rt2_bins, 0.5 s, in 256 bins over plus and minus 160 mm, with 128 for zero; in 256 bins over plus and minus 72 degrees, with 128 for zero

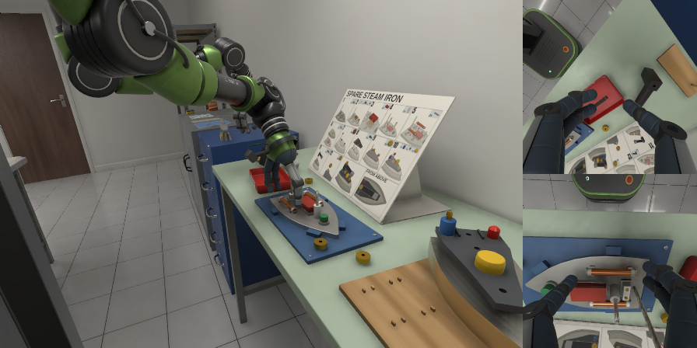R 489 9 61, 6 1 -100, -12 99 1, 92, tips 0 -55 146, 12 54 147, -12 54 147. L 513 318 175, 0 0 -100, 78 62 0, 36, tips 0 27 145, 12 -26 146, -12 -26 147. Base. Camera 235 -558 344, 31 89 -35, 93 -35 -8

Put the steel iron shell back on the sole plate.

0 128 128 132 128 128 128 68 128 128 128 128 128 128 128 128 128 128 128 128 128 128 128 182 128 128 128 128 128 128 128 128 128 128 128 128
